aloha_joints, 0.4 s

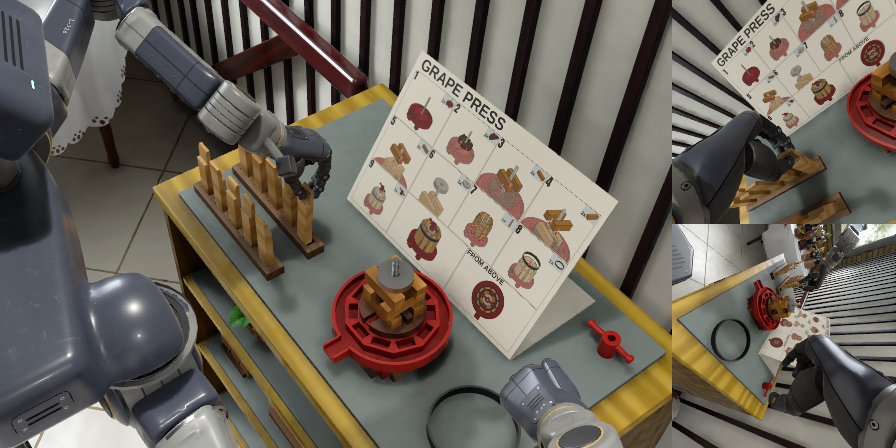R joints 87 84 -71 72 124 -87 -115, 466 -459 238, 57 1 -82, -3 100 0, 29, tips 15 16 125, 15 77 125, 6 43 74, -10 41 66, -21 39 60. L joints 32 103 -100 112 60 -71 88, 476 75 161, 0 0 -100, -100 1 0, 2, tips 15 -36 124, 24 -53 126, 6 -54 125, -10 -40 64, -21 -39 58. Torso joints 601. Base. Camera -27 -725 1143, 38 55 -75, 82 -57 0
[0.561, 1.796, -1.737, 1.952, 1.050, -1.244, 1.537, 0.02, 0.015, -0.036, 0.124, 0.024, -0.053, 0.126, 0.006, -0.054, 0.125, -0.010, -0.040, 0.064, -0.021, -0.039, 0.058, 1.511, 1.463, -1.244, 1.260, 2.159, -1.512, -2.013, 0.30, 0.015, 0.016, 0.125, 0.015, 0.077, 0.125, 0.006, 0.043, 0.074, -0.010, 0.041, 0.066, -0.021, 0.039, 0.060, 0.601, 0.000, 0.000, 0.000]

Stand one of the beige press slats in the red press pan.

[0.420, 1.822, -1.674, 1.935, 1.122, -1.214, 1.402, 0.00, 0.018, -0.064, 0.111, 0.020, -0.037, 0.119, 0.005, -0.041, 0.118, -0.010, -0.040, 0.060, -0.020, -0.039, 0.055, 1.511, 1.463, -1.244, 1.261, 2.159, -1.511, -2.012, 0.30, 0.015, 0.017, 0.125, 0.015, 0.076, 0.125, 0.006, 0.044, 0.074, -0.010, 0.041, 0.065, -0.021, 0.038, 0.060, 0.601, 0.000, 0.000, 0.000]
